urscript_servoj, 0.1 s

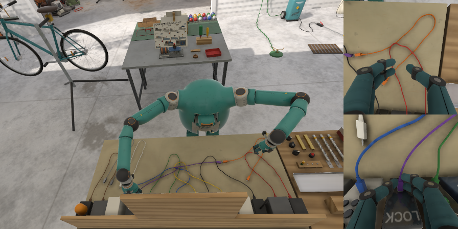R joints 96 73 -93 59 111 -66 -91, 614 -461 909, 18 7 -98, -8 100 6, 5, tips 0 -13 145, 12 8 146, -12 11 146. L joints 103 91 -81 115 115 -91 -44, 372 310 994, -22 -5 -97, -1 100 -5, 22, tips 0 20 145, 12 -19 146, -12 -19 146. Torso joints 451. Base. Camera 974 -124 2038, -67 -9 -74, -2 100 -10
servoj([1.6830, 1.2762, -1.6176, 1.0231, 1.9459, -1.1584, -1.5967]) # right
rq_move(244) # right
set_thumb([0.000, -0.013, 0.145]) # right
set_index([0.012, 0.008, 0.146]) # right
set_middle([-0.012, 0.011, 0.146]) # right
servoj([1.7907, 1.5946, -1.4111, 2.0141, 2.0024, -1.5901, -0.7713]) # left
rq_move(210) # left
set_thumb([0.000, 0.020, 0.145]) # left
set_index([0.012, -0.019, 0.146]) # left
set_middle([-0.012, -0.019, 0.146]) # left
set_torso([0.451])
set_base([0.000, 0.000, 0.0000])

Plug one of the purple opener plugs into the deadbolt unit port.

servoj([1.6829, 1.2806, -1.6166, 1.0305, 1.9440, -1.1560, -1.5934]) # right
rq_move(255) # right
set_thumb([0.000, -0.011, 0.143]) # right
set_index([0.012, 0.010, 0.145]) # right
set_middle([-0.012, 0.011, 0.144]) # right
set_index([0.012, -0.020, 0.147]) # left
set_base([0.000, 0.000, -0.0003])
